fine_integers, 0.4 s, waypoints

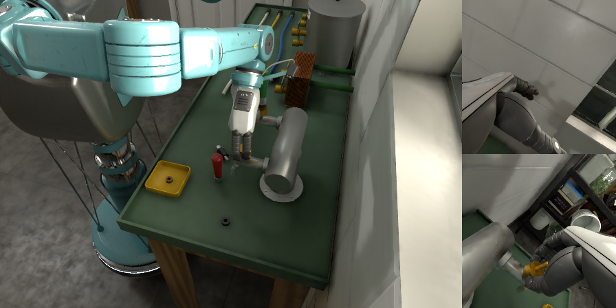R 458 -264 196, 0 0 -100, -26 -97 0, 22, tips 13 28 124, 24 64 125, 6 65 126. L 486 -3 551, 36 -86 -35, -92 -38 -1, 96, tips 15 12 123, 21 -106 124, 4 -106 125. Base. Camera 453 -746 704, -4 68 -74, 100 4 -2
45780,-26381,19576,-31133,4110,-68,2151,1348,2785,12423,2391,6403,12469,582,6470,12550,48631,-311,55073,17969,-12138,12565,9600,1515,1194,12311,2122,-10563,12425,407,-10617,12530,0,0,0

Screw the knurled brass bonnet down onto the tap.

45789,-26373,19576,-31344,2005,-60,2576,1347,2501,12441,2424,6680,12514,585,6749,12577,48610,-344,55087,17967,-12141,12565,9600,1513,1192,12312,2123,-10560,12426,407,-10614,12531,2,-1,0
